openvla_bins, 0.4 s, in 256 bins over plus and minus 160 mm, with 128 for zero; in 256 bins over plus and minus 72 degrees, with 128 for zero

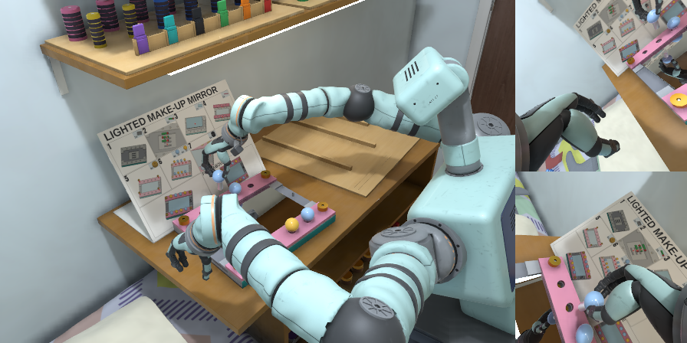R -102 4 1121, 6 83 56, -92 -18 36, 23, tips 13 21 104, 18 57 105, 3 57 105. L -122 188 838, 5 83 56, 84 27 -47, 42, tips 12 -12 104, 18 -66 105, 3 -67 105. Base. Camera 754, -5 -83 -56

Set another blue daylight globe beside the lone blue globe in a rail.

126 151 138 128 127 128 25 128 128 128 128 128 128 128 128 128 128 128 128 128 128 128 132 128 128 128 128 128 128 128 128 128 128 128 128
